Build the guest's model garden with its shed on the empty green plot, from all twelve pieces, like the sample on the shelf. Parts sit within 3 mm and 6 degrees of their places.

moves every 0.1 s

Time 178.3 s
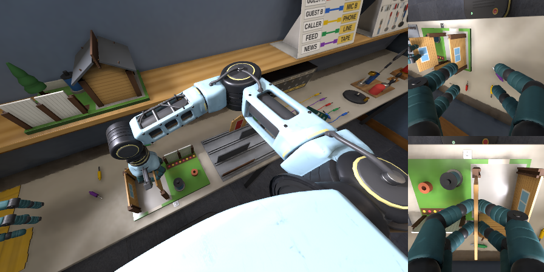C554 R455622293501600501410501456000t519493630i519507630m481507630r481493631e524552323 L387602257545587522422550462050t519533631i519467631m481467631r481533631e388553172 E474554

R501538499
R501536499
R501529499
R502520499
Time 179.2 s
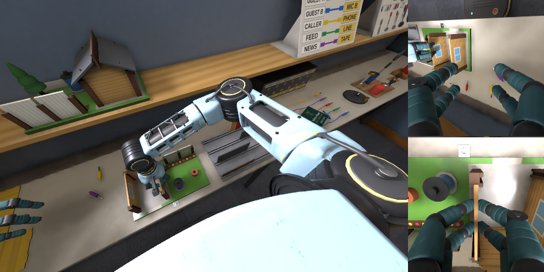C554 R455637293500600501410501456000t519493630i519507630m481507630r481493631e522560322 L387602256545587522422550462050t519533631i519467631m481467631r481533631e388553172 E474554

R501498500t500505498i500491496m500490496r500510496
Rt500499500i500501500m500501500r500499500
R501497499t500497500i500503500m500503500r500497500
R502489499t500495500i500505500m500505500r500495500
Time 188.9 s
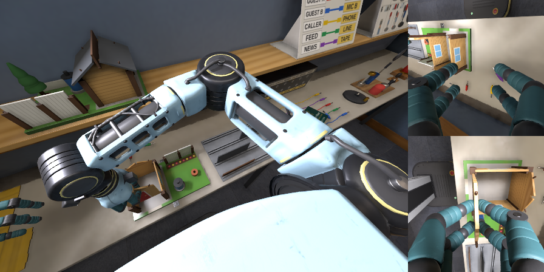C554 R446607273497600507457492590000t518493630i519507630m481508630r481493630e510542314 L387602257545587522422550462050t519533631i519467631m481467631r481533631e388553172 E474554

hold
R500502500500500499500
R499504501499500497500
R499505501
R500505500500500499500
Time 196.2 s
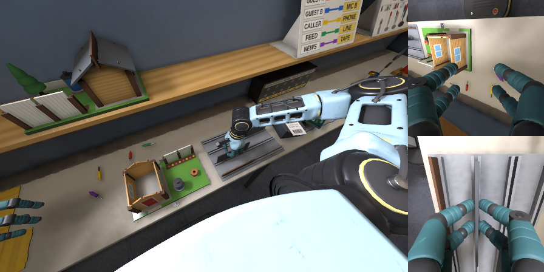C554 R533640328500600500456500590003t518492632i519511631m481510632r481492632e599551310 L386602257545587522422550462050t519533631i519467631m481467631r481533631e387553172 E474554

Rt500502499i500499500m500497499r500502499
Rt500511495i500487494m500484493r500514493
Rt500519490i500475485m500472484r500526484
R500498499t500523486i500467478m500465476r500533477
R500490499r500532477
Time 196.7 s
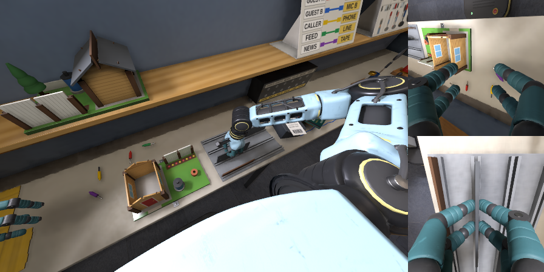C554 R533640328500600500456500590000t518494630i519509630m481508631r481494631e599551310 L386602257545587522422550462050t519533631i519467631m481467631r481533631e387553172 E474554

R499481499i500469479
R496474499501497503500
R489471498502493505500
R478470497503489509500
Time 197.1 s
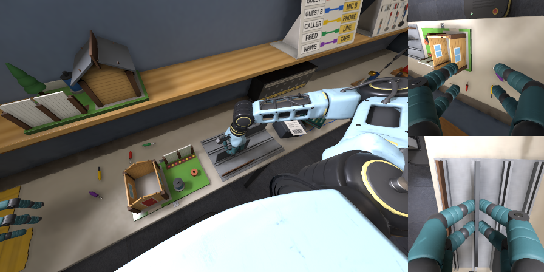C554 R531632328497600501453498588000t518494630i519509630m481508631r481494631e602550308 L386602256545587522422550462050t519533631i519467631m481467631r481533631e387553172 E474554

R466470495504485512500
R457471493505483514500
R453474491505483514500
R452477489505482514500
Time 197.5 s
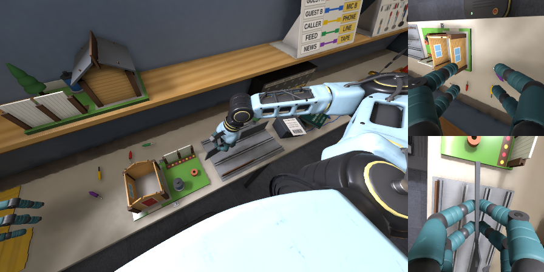C554 R517622326482598505439485578000t518494630i519509630m481508631r481494631e600549310 L386602257545587522422550462050t519533631i519467631m481467631r481533631e387553172 E474554

R452479488505482515500
R452481487505482515500
R453483485504482515500
R454484482504482515500
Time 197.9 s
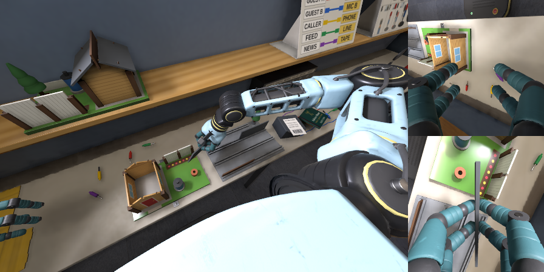C554 R500615322465594504427470562000t518494630i519509630m481508631r481494631e594547315 L386602257545587522422550462050t518533631i519467631m481467631r481533631e387553172 E474554

R454485481505482515500
R455486479505482515500e479498514
R456486478505482515500e477497514
R456486476504482516500e476498513
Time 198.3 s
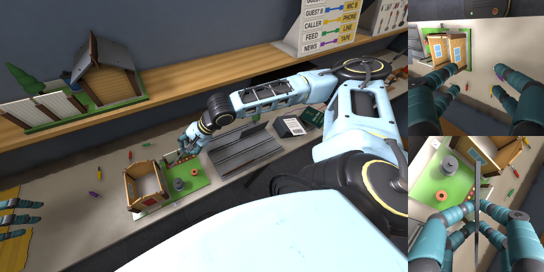C554 R483610315449586500422454543000t518494630i519509630m481508631r481494631e586546320 L386601256545587522422550462050t519533631i519467631m481467631r481533631e387553172 E474554

R456487475504482516500t500521488i500468478
R457489474505482515500
R457490473505482515500
R457493473505482515500
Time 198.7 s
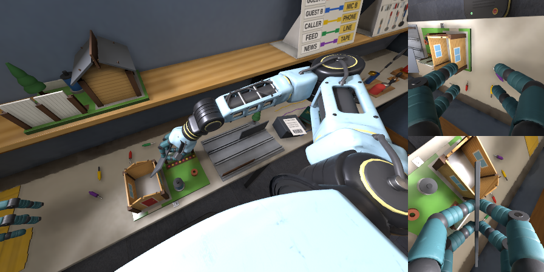C554 R467606306436576492424439523000t518494630i519509630m481508631r481494631e576547325 L387601256545587522422550462050t518533631i519467631m481467631r481533631e388553172 E474554

R457496473504482516500e466510511
R457500472504482516500e464510510
R458505472505482516500
R460512472505482515500
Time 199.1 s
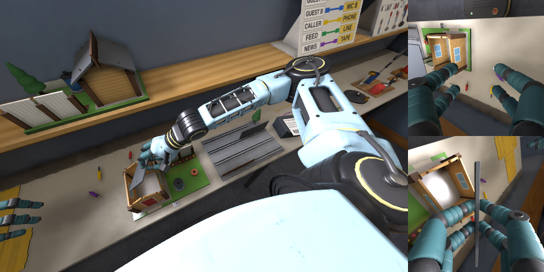C554 R451605296426565481434425504000t518494630i519509630m481508631r481494631e563550328 L387601256545587522422550462050t519533631i519467631m481467631r481533631e388553172 E474554

R462519472505483515500
R466529473505483515500
R471536474504483515500
R482537481504486512500
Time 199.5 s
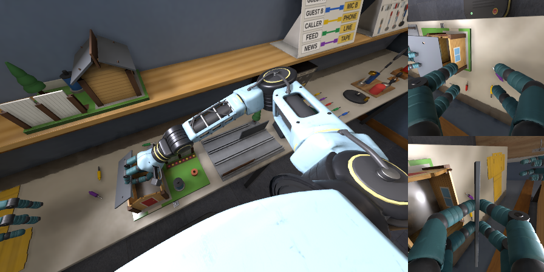C554 R438613287422553468448415486000t518494630i519509630m481508631r481494631e549558329 L387601256545587522422550462050t519533631i519467631m481467631r481533631e388553172 E474554

R493532489503490509500
R500521495502494505500
hold
R502503500
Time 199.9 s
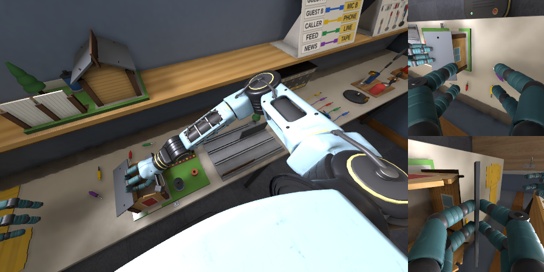C554 R436622284421548462457412479000t518494630i519509630m481508631r481494631e543559328 L387601256545587522422550462050t519533631i519467631m481467631r481533631e388553172 E474554

hold
hold
R503503500501500501500
R504505501501500502500
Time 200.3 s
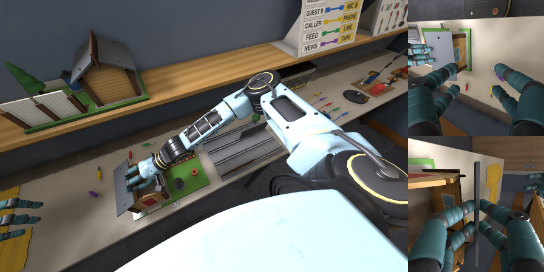C554 R436622284421548462457412479000t518494630i519509630m481508631r481494631e544560328 L387601256545587522422550462050t519533631i519467631m481467631r481533631e388553172 E474554

R504505501
R504504501501501502500
R504504500
R504504500t500520489
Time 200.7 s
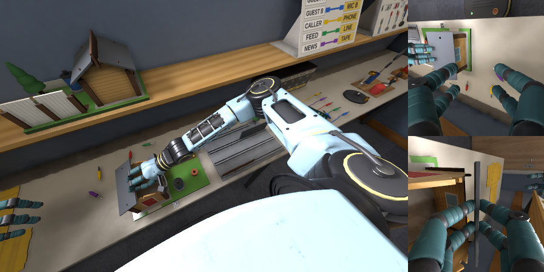C554 R437624285420547463459412478000t518494630i519509630m481508631r481494631e546564328 L387601256545587522422550462050t518533631i519467631m481467631r481533631e388553172 E474554

R504504501
R504505501
hold
hold
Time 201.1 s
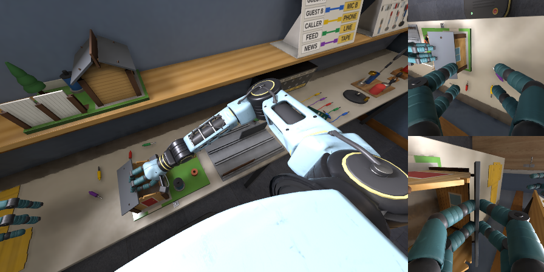C554 R438626285420546463459411478000t518494630i519509630m481508631r481494631e547565327 L387601256545587522422550462050t518533631i519467631m481467631r481533631e388553172 E474554

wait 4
R502499499
hold
hold
hold
R503502500
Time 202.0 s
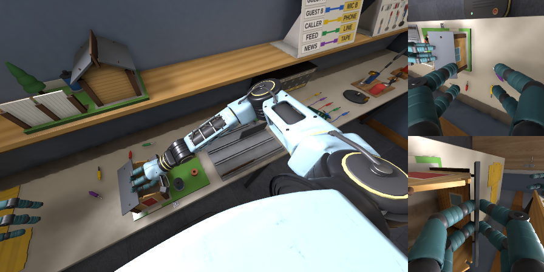C554 R438626285420547463459412478000t518494630i519509630m481508631r481494631e547565327 L387601256545587522422550462050t519533631i519467631m481467631r481533631e388553172 E474554

R503504501
R503503501
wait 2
R502500499
hold
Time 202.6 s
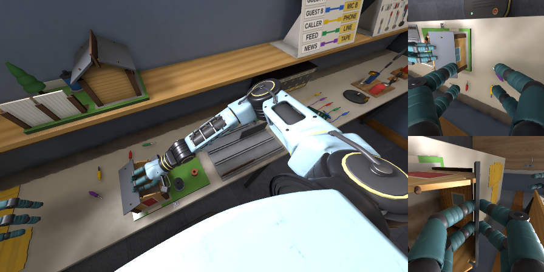C554 R439627285420546463459411478000t518494630i519509630m481508631r481494631e547565327 L387601256545587522422550462050t518533631i519467631m481467631r481533631e388553172 E474554

Rt500515492i500474484m500473483r500525484
R502499500t500505498i500491496m500490496r500509496
Rt500499500i500501500m500501500r500499500
R502499500t500497500i500503500m500503500r500497500
R503498500t500495500i500505500m500505500r500495500
